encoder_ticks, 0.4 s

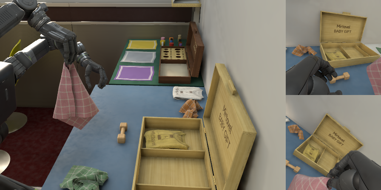R joints 154 25 -93 91 -80 91 -114, 459 -60 1217, 9 0 -100, 100 0 9, 0, tips 12 40 125, 22 51 126, 4 50 127, -13 46 122, -27 49 109. L joints 137 77 -118 127 91 -32 68, 470 177 1001, 7 -72 -69, -99 0 -10, 31, tips 15 -24 124, 21 -70 126, 4 -70 125, -13 -71 122, -27 -72 109. Torso joints 181. Base. Camera 796 -957 1561, -8 88 -47, 100 8 -1
3795,2333,986,3081,1143,3089,746,0,12,40,125,22,51,126,4,50,127,-13,46,122,-27,49,109,3610,2920,704,3489,3079,1679,2819,31,15,-24,124,21,-70,126,4,-70,125,-13,-71,122,-27,-72,109,181,0,0,2048

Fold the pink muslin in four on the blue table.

3783,2339,1003,3083,1148,3071,706,0,17,60,118,20,42,122,5,42,123,-13,46,122,-28,49,110,3583,2905,715,3448,3197,1696,2700,60,15,-9,124,21,-84,126,4,-85,125,-13,-85,122,-27,-85,109,181,0,0,2048
